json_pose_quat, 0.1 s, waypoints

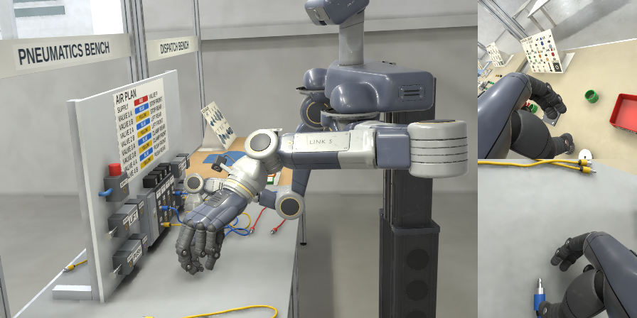R 447 -164 872, -29 -2 -96, 49 86 -17, 50, tips 15 14 125, 24 79 125, 6 80 125, -10 40 66, -22 39 60. L 411 455 1151, 17 12 -98, -77 -60 -21, 27, tips 15 -26 124, 24 -67 125, 6 -68 125, -10 -40 66, -21 -39 60. Base. Camera 341 1334 1557, -1 -97 -24, -100 2 -5
{"right": {"position": [0.447, -0.164, 0.872], "rotation": [0.139, -0.264, -0.953, 0.051], "gripper": 0.050, "thumb": [0.015, 0.014, 0.125], "index": [0.024, 0.079, 0.125], "middle": [0.006, 0.080, 0.125], "ring": [-0.010, 0.040, 0.066], "little": [-0.022, 0.039, 0.060]}, "left": {"position": [0.411, 0.455, 1.151], "rotation": [0.093, -0.893, 0.437, -0.048], "gripper": 0.027, "thumb": [0.015, -0.026, 0.124], "index": [0.024, -0.067, 0.125], "middle": [0.006, -0.068, 0.125], "ring": [-0.010, -0.040, 0.066], "little": [-0.021, -0.039, 0.060]}, "base": [0.000, 0.000, 0.000]}

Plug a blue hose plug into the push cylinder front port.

{"right": {"position": [0.443, -0.164, 0.899], "rotation": [0.140, -0.264, -0.953, 0.051], "index": [0.024, 0.080, 0.126], "middle": [0.007, 0.080, 0.125], "ring": [-0.010, 0.041, 0.066], "little": [-0.021, 0.039, 0.060]}, "left": {"position": [0.410, 0.455, 1.151], "rotation": [0.094, -0.895, 0.434, -0.048], "gripper": 0.026, "middle": [0.006, -0.067, 0.125], "ring": [-0.010, -0.040, 0.065]}}
